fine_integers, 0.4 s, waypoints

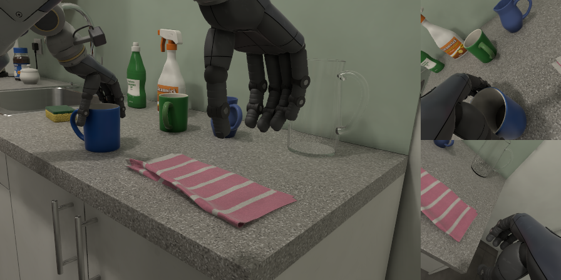R 438 -167 163, 0 0 -100, 100 -1 0, 40, tips 15 19 124, 21 75 125, 4 74 125, -13 75 122, -28 77 109. L 557 301 73, 0 0 -100, -97 -22 0, 96, tips 15 11 124, 21 -104 125, 4 -104 125, -12 -105 122, -28 -103 103. Camera 134 -397 245, 72 64 -27, 67 -74 4
43841,-16654,16278,-22275,-22149,2,4043,1479,1886,12431,2115,7451,12513,368,7406,12546,-1251,7457,12155,-2775,7663,10944,55743,30096,7345,24570,-19552,-23,9600,1475,1052,12352,2138,-10403,12457,406,-10406,12542,-1248,-10483,12176,-2817,-10288,10311

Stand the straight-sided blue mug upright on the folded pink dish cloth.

43871,-16625,16332,-22271,-22154,1,4021,1490,1823,12394,2115,7463,12578,371,7422,12551,-1248,7462,12152,-2772,7736,10929,55728,30120,7374,24630,-19572,-55,7150,1475,-348,12452,2138,-8903,12557,407,-9109,12538,-1248,-9283,12176,-2717,-9388,10711
